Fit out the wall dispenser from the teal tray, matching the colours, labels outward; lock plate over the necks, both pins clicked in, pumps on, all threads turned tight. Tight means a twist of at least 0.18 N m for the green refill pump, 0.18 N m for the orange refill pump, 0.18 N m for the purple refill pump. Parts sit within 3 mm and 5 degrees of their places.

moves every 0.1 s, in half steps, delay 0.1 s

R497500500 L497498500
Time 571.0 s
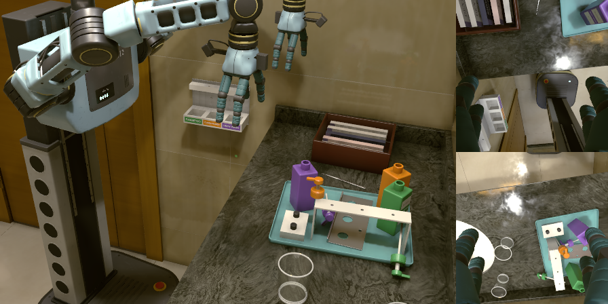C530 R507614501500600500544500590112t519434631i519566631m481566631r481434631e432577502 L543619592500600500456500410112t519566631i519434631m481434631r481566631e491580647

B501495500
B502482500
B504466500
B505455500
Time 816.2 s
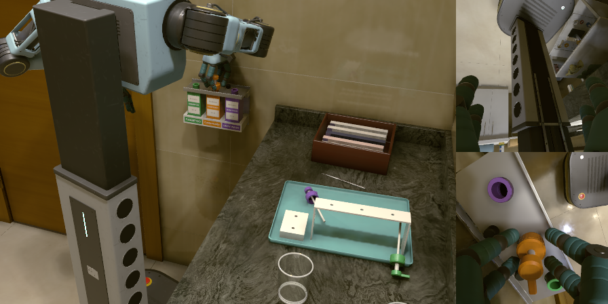C530 R490671667500600500444500417027t518479631i519522631m481522631r481478631e519606597 L406677627506583444599488493112t519566631i519434631m481434631r481566631e339629614

R501498499500354500500
R501500499500392500500
hold
R500498497500472500500
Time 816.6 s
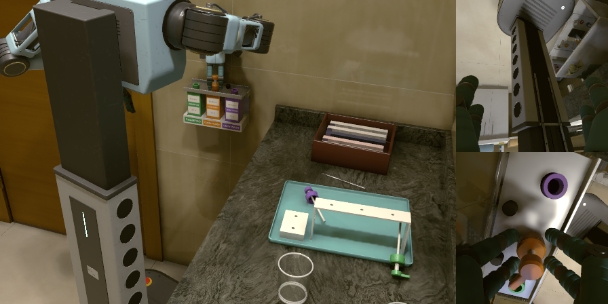C530 R490671667500600500515500401027t518479631i519522631m481522631r481478631e519605597 L406677627506583444599488493112t519566631i519434631m481434631r481566631e339629614

R500498497
hold
hold
hold
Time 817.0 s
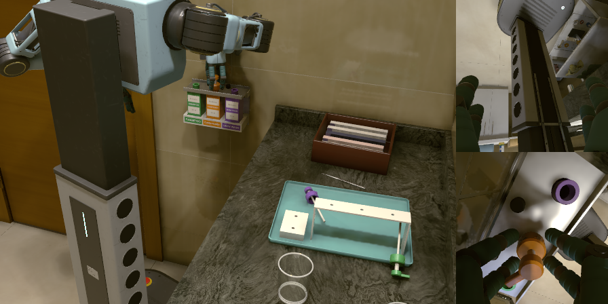C530 R490671667500600500519500402027t518479631i519522631m481522631r481478631e519605597 L406677627506583444599488493112t519566631i519434631m481434631r481566631e339629614

hold
hold
R500500497
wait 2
R500500497500502500500t500509500i500490500m500494499r500510500
R500500497500504500500
R500500497500508500500t500504500i500495500m500494500r500505500
R500498497500512500500t500503500i500496500m500495500r500498500
R502498496501518501500t500499500i500500499m500496500
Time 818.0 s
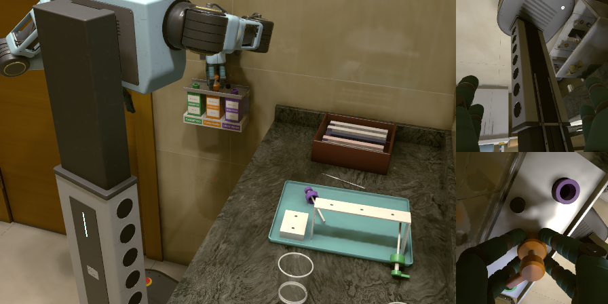C530 R490671667500600499517499401014t518485631i519515631m481516631r481485631e518605597 L406677627506583444599488493112t519566631i519434631m481434631r481566631e339629614

R502498496501530501500t500502500i500496499m500497499r500505499
R500498497501564501500t500506498i500491497m500492497r500513496
R500498497500600500500t500509496i500486494m500488494r500517494e494516497
R500498497500628500500i500488495r500513495
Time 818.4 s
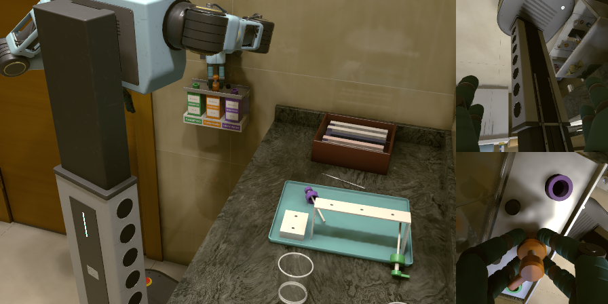C530 R490671667500600500488500401007t519488630i519511630m481513630r481488630e518606597 L406677627506583444599488493112t519566631i519434631m481434631r481566631e339629614

R500498497500642500500t500507497i500488495r500512495
R500498497501648499500t500507497i500487494m500488495r500514494
R500498497501650499500t500508497i500486493m500486494r500515493
R502498496500650500500t500509496i500485492m500485493r500516492
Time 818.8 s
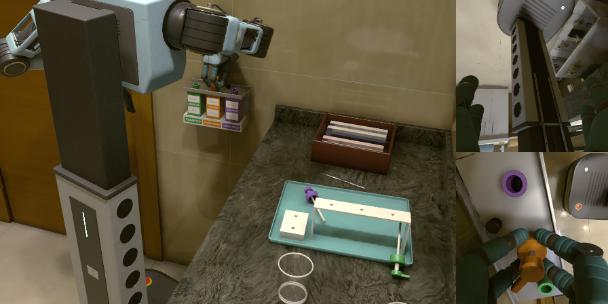C530 R490671667500600500430500429004t519489629i519510630m481512629r481489630e518608596 L406677627506583444599488493112t519566631i519434631m481434631r481566631e339629614

R502498496500652500500
R502498496500652500500i500485493
R500496497500652500500
R500496497500652500500
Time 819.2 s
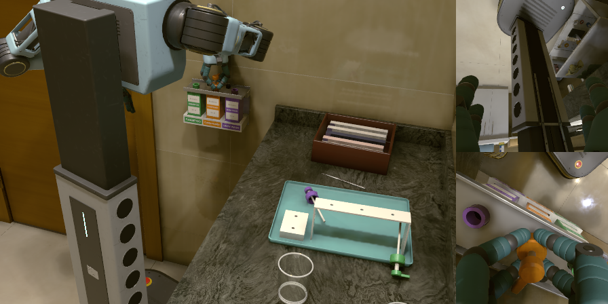C530 R490671667500600500400500501002t519491629i519509629m481511629r481489630e517610596 L406677627506583444599488493112t519566631i519434631m481434631r481566631e339629614

R502496496500644500500
R502496496500606500500
R502496496500564500500
hold
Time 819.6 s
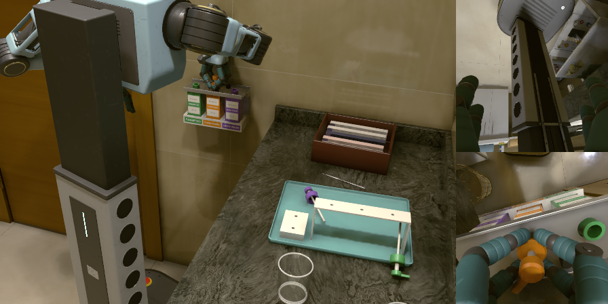C530 R490671667500600500424500565002t520491629i519510629m481511629r481489630e516612595 L406677627506583444599488493112t519566631i519434631m481434631r481566631e339629614

Rt499503499i500491496m500491497r500510496
Rt499504499i500489495m500490496r500512495
Rt499506498i500487494m500487495r500514494
Rm500486494r500514493
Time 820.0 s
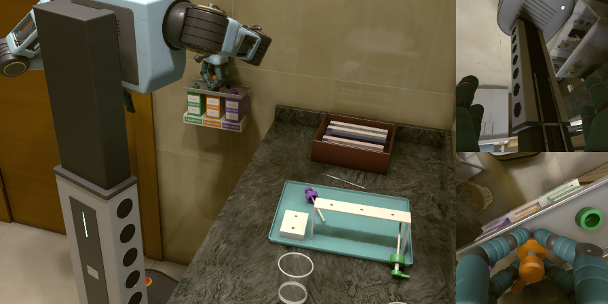C530 R490671667500600500429500571003t519491629i519510630m481512630r481489630e516612595 L406677627506583444599488493112t519566631i519434631m481434631r481566631e339629614

R502496496500498500500t499502498i500492496m500492496r500509496
R502496496500496500500t499494501i500503500m500502500r500498500
R502496496500492500500t499488502i500511501m500509501r500490501
R500496494500488500500t499488502i500512501m500510501r500489501
R499498496501482501500t500491501i500511501m500509501r500489501
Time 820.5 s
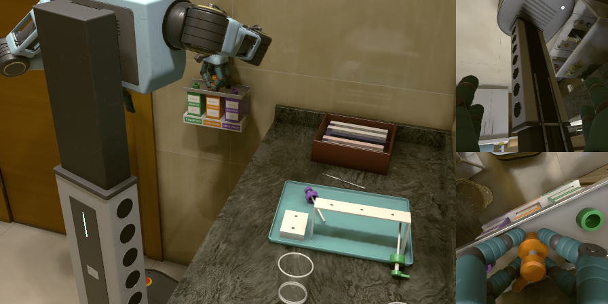C530 R490671667500600499427501568021t518481631i519518630m481518630r481482631e516612595 L406677627506583444599488493112t519566631i519434631m481434631r481566631e339629614

R499500496501470501500t500497501i500506501r500495501
R500500497500436500500i500501500m500501500r500499500
R500498497500400500500t500501500i500499500
R500498497500372500500
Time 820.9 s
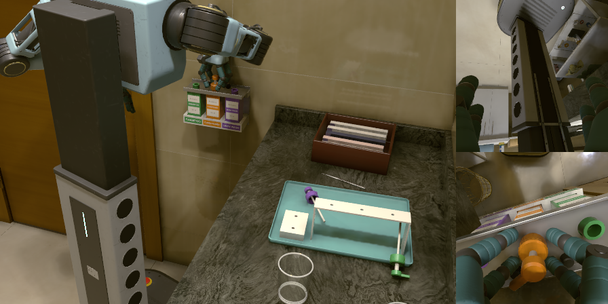C530 R490671667500600500411500546029t518478632i519523631m481522631r481478631e517611595 L406677627506583444599488493112t519566631i519434631m481434631r481566631e339629614

R500498497500358500500
R500500497500352500500
R500498497500350500500
R500498497500348500500
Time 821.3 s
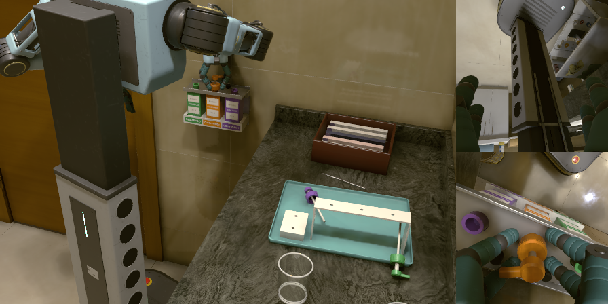C530 R490671667500600500407500462027t518478631i519522631m481522631r481478631e518609596 L406677627506583444599488493112t519566631i519434631m481434631r481566631e339629614

R500498497500348500500
R500498497500348500500
R500500497500350500500
R501498499501350501500
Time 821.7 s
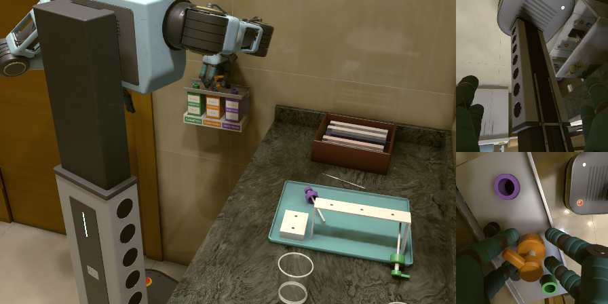C530 R490671667500600499454500411027t518478631i519522631m481522631r481478631e518606597 L406677627506583444599488493112t519566631i519434631m481434631r481566631e339629614

R501498499501356501500
R501498499500394500500
R500500497500436500500
R500498497
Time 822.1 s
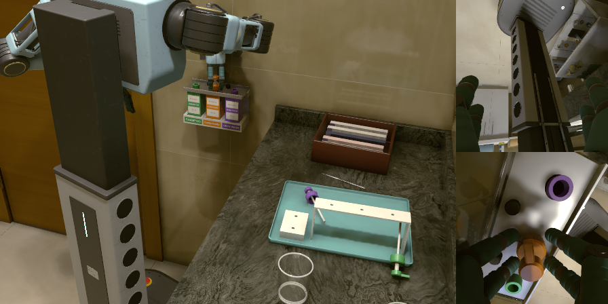C530 R490671667500600500517500401027t518478631i519522631m481522631r481478631e518605597 L406677627506583444599488493112t519566631i519434631m481434631r481566631e339629614

hold
hold
hold
R500500497500502500500t500505500i500494500m500495500r500506500
R500500497500504500500i500490500m500490500r500510500
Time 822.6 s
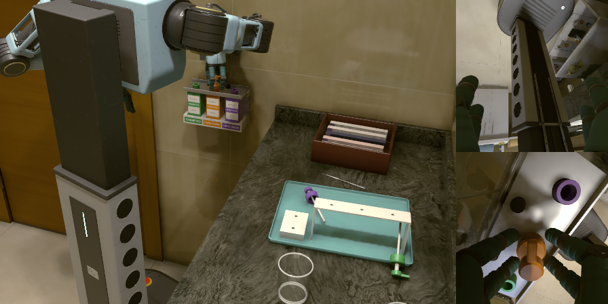C530 R490671667500600500519500402027t518478631i519522631m481522631r481478631e518605597 L406677627506583444599488493112t519566631i519434631m481434631r481566631e339629614

R500500497500508500500t500505500i500495500r500505500
R500498497500512500500t500505500i500495500m500496500r500505500
R500498497500518500500t500501499i500499499r500502499
R500498497500530500500t500504498i500493497m500494497r500508497
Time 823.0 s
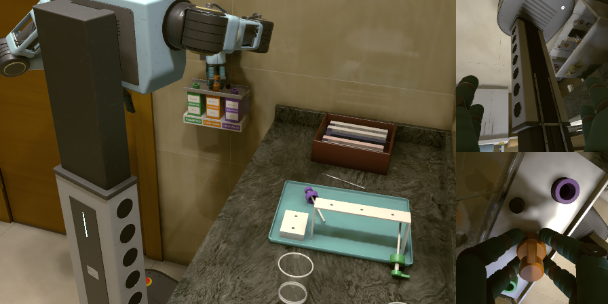C530 R490671667500600499514499401013t518485631i519514631m481514631r481485631e518605597 L406677627506583444599488493112t519566631i519434631m481434631r481566631e339629614

R500498497501564499500t500506497i500490496m500491496r500511496
R502498496501600499500t500505498i500492497m500492497r500509497
R502498496503628500500t500505498i500491497m500492497r500509496e497518497
R502498496501642501500t500505498i500490496m500490496r500510495
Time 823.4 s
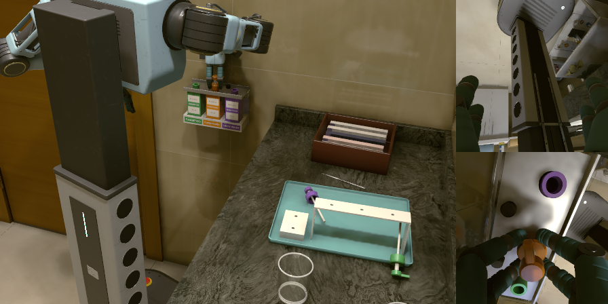C530 R490671667500600500472500404008t519487630i519512630m481512630r481488630e518606597 L406677627506583444599488493112t519566631i519434631m481434631r481566631e339629614

R502498496501648501500t500506498i500488495m500489496r500513495
R502498496500650500500t500508497i500487494m500487494r500514493
R502498496500652500500t500508497i500485493m500486494r500516493
R502498496500652500500
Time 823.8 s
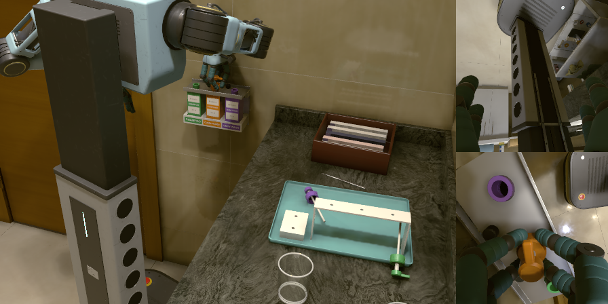C530 R490671667500600500412500453006t519488629i519511630m481511630r481489630e518609596 L406677627506583444599488493112t519566631i519434631m481434631r481566631e339629614

R502498496500652500500t500509497i500484493m500485494r500517493
R502496496500652500500m500485493
R502496496500652500500
R502498496500644500500i500484492r500516492
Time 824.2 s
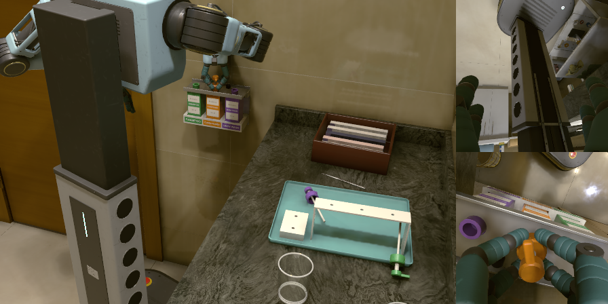C530 R490671667500600500402500521005t519490629i519511630m481511630r481490630e517611596 L406677627506583444599488493112t519566631i519434631m481434631r481566631e339629614

R500498497500606500500
R500496497500564500500
hold
Rt499504498i500489495m500490496r500510495
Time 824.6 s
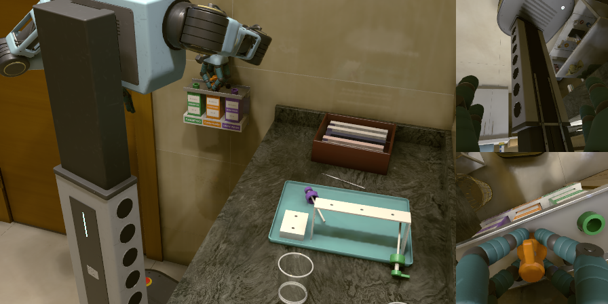C530 R490672667500600500427500569005t519490629i519510630m481511630r481490630e516612596 L406677627506583444599488493112t519566631i519434631m481434631r481566631e339629614

hold
hold
R502498496501498501500t499504499i500492497m500492497r500509496
R502498496501496501500t500502500i500497499m500497499r500503499
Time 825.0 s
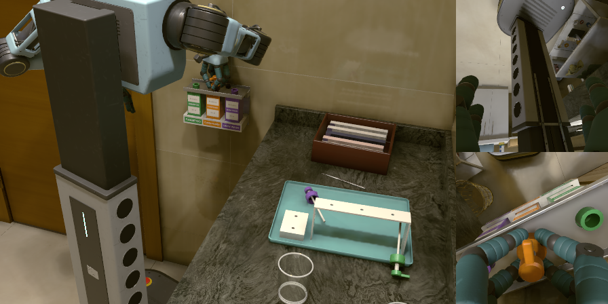C530 R490672668500600500429500571006t519488630i519511630m481511630r481489630e516612595 L406677627506583444599488493112t519566631i519434631m481434631r481566631e339629614

R500498494500492500500t500499500i500501500m500501500r500499500
R500498494500488500500t500497500i500503500m500503500r500497500
R500498494500482500500t500495500i500504500m500505500r500495500
R500498494500470500500t500491500i500508500m500508500r500491500
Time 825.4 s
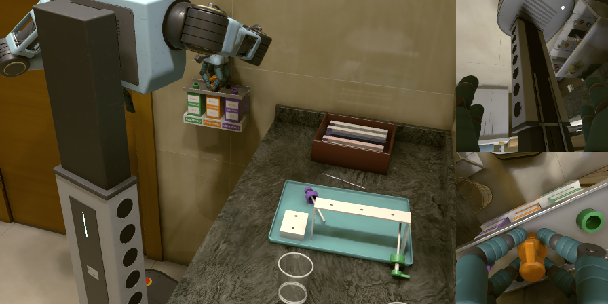C530 R490671667500600500424500565014t519485630i519515630m481515630r481485630e516612595 L406677627506583444599488493112t519566631i519434631m481434631r481566631e339629614

R500498497500436500500i500509500m500509500r500490500
R500498497500400500500t500496501m500509501r500494501
R500498497500372500500t500498501i500503500m500504500r500498500
R500498497500358500500i500500501m500500501
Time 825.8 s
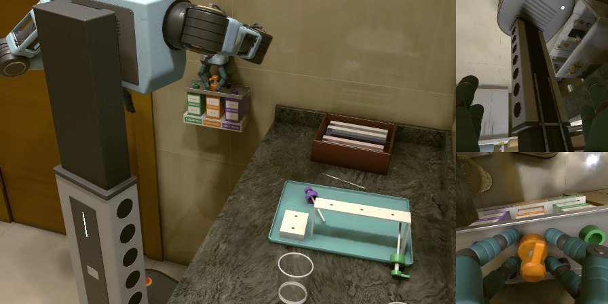C530 R490671667500600500404500530028t519479631i519522630m481523631r481478631e517610596 L406677627506583444599488493112t519566631i519434631m481434631r481566631e339629614

R500498497500352500500m500498500r500501500
R500498497500350500500
R500500497500350500500
R500500494500348500500
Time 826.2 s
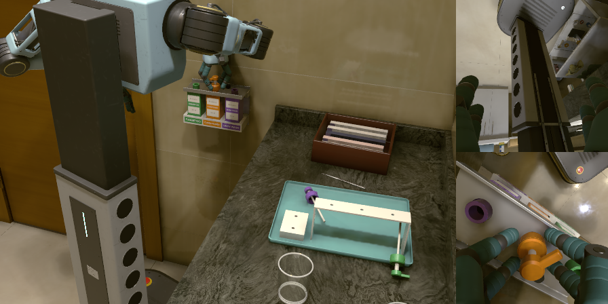C530 R490671667500600499412500453027t519478631i519521631m481522631r481479631e518608596 L406677627506583444599488493112t519566631i519434631m481434631r481566631e339629614

R502500496500348500500
R502500496500348500500
R501500499501350501500
R501500499501356501500
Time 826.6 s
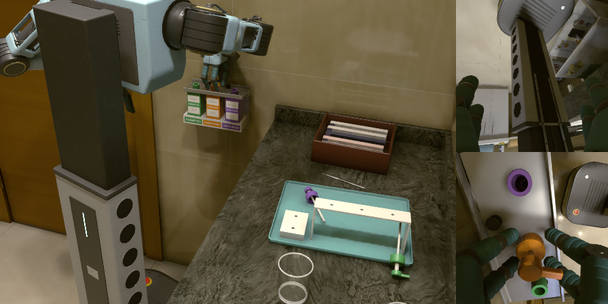C530 R490671667500600500482500402027t519478631i519522631m481522631r481479631e518606597 L406677627506583444599488493112t519566631i519434631m481434631r481566631e339629614

R501498499501394501500
R501498499500436500500
hold
hold
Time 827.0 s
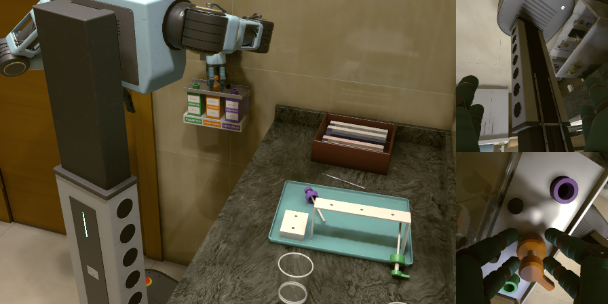C530 R490671667500600499518499402027t519478631i519522631m481520631r481479631e518605597 L406677627506583444599488493112t519566631i519434631m481434631r481566631e339629614

Rm500502501
hold
Rt500505500i500494499m500496500r500505500
R499500496501502499500i500494500
R499500496503504500500t500505500m500495500
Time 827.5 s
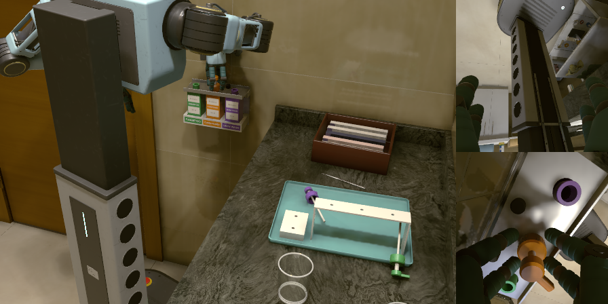C530 R490671667500600499519499402023t519481631i519519631m481519631r481481631e518605597 L406677627506583444599488493112t519566631i519434631m481434631r481566631e339629614

R500500497501508501500t500505500i500495500m500495500r500505500
R500498497500512500500t500505500i500495500m500496500r500505500
R500498497500518500500t500501500i500498500m500499500r500501500
R500498497500530500500t500503499i500493498m500494498r500506498
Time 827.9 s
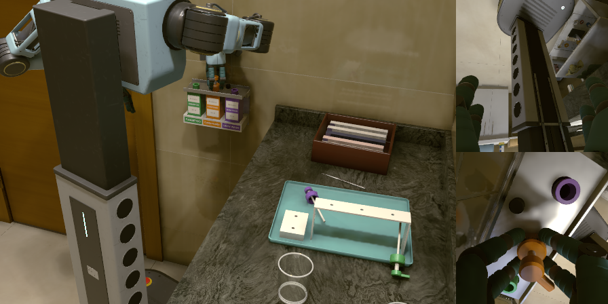C530 R490671667500600500514500401011t519486631i519514631m481515631r481485631e518605597 L406677627506583444599488493112t519566631i519434631m481434631r481566631e339629614

R500498497500564500500t500506497i500489495m500489495r500511495
R500498497500600500500t500508496i500487494m500487494r500513494
R500498497500628500500m500488495e494516497
R500498497500642500500i500488495m500488495r500513495
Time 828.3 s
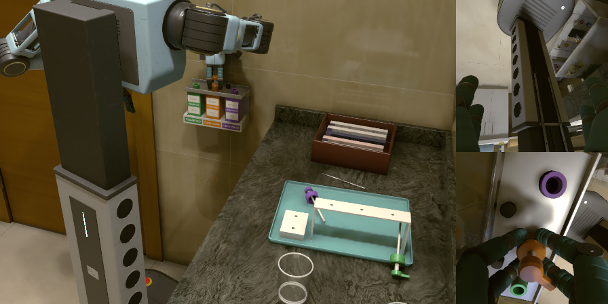C530 R490672667500600500471500404005t519489629i519510630m481512630r481487630e518606597 L406677627506583444599488493112t519566631i519434631m481434631r481566631e339629614

R502498496500648500500t499506498i500487494m500486494r500515494
R503498497500650500500t499508497i500485493m500484493r500516493
R503498497500652500500
R503498497500652500500r500517492
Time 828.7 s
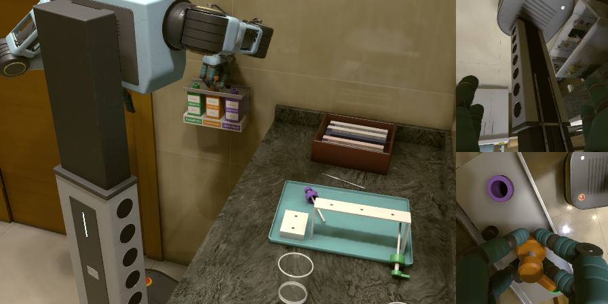C530 R490672667500600500412500453003t519491629i519510630m481512630r481487630e518609596 L406677627506583444599487493112t519566631i519434631m481434631r481566631e339629614

R503498497500652500500
R503498497500652500500
R503498497500652500500
R503498497500644500500
